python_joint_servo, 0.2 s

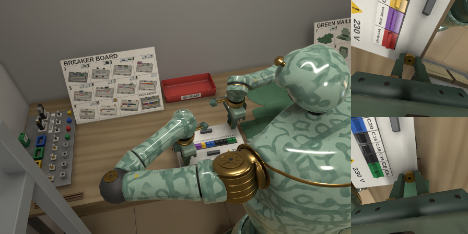R joints 81 17 -82 111 -149 123 152, 395 -22 889, 0 0 -100, 97 -23 0, 24. L joints 77 62 -79 138 112 -112 -168, 346 231 889, 0 0 -100, -99 17 0, 24. Torso joints 281. Base. Camera -158 508 1761, 60 -30 -74, -49 -87 -5
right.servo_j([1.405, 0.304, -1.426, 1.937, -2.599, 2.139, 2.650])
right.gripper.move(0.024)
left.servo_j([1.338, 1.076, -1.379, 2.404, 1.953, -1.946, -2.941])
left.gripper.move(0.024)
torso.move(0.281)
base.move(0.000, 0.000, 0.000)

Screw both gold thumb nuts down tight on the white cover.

right.servo_j([1.468, 0.312, -1.493, 1.940, -2.504, 2.042, 2.297])
right.gripper.move(0.034)
left.servo_j([1.373, 1.079, -1.419, 2.405, 1.945, -1.922, -2.511])
left.gripper.move(0.034)
